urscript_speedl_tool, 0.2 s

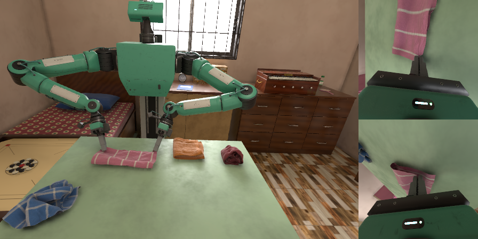R -338 516 799, 32 81 -50, -1 53 85, 2. L -92 515 809, -31 77 -56, 0 59 81, 1. Base. Camera 1320, 2 40 92, 100 -4 0

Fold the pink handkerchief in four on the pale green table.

speedl(in_tool([-0.001, 0.006, 0.002, 0.00, 0.00, 0.00]), a=5) # right
rq_move(243) # right
speedl(in_tool([-0.003, 0.005, 0.003, 0.00, 0.00, 0.00]), a=5) # left
rq_move(255) # left
set_base([0.000, 0.000, 0.00])
